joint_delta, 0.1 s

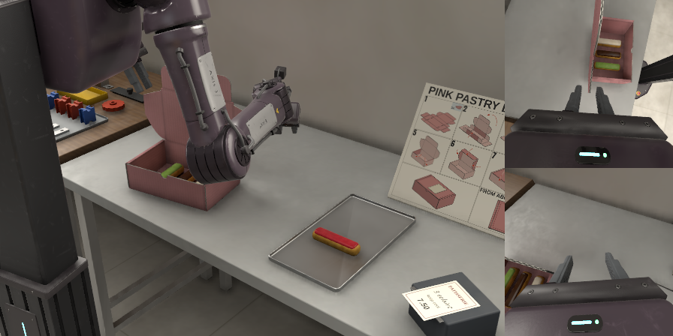R joints -9 19 -5 101 -24 -39 22, 536 -206 169, 68 21 -70, 30 -95 0, 62. L joints 48 42 -49 73 -81 -3 15, 520 197 223, -3 -49 -87, -100 4 1, 27. Torso joints 931. Base. Camera -761 -818 836, 77 41 -48, 46 -89 -2

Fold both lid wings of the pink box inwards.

R496500497503506500498500 L513497430493556523503500 B500500500
